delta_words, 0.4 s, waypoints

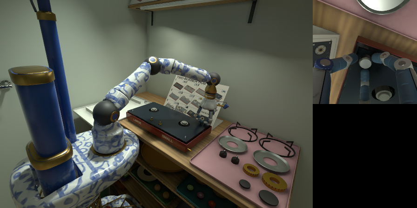R 306 437 812, 1 100 0, -81 0 -59, 31, tips 0 -24 146, 20 12 146, -20 12 147. Base. Camera 527, 2 38 92, 100 -4 0

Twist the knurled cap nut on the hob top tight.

R right 0 ccw 12 open 5t500498500i502502500m498501500 B500500500
